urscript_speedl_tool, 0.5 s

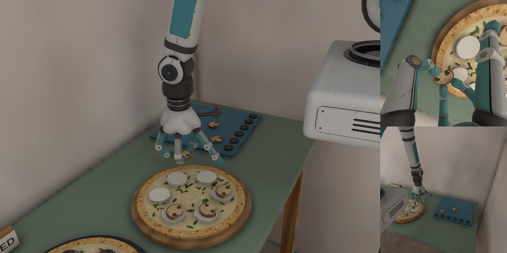R -44 503 772, 1 100 0, -69 1 -73, 31, tips 0 -24 133, 106 -34 135, 14 19 133, -14 18 133, -108 -35 134. Base. Camera 574, -2 47 88, 100 5 0

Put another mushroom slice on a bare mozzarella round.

speedl(in_tool([0.030, 0.079, 0.060, 0.01, 0.00, -0.38]), a=5)
rq_move(210)
set_thumb([0.000, 0.000, 0.000])
set_index([0.000, 0.000, 0.000])
set_middle([0.000, 0.000, 0.000])
set_ring([0.000, 0.000, 0.000])
set_little([0.000, 0.000, 0.000])
set_base([0.000, 0.000, 0.000])
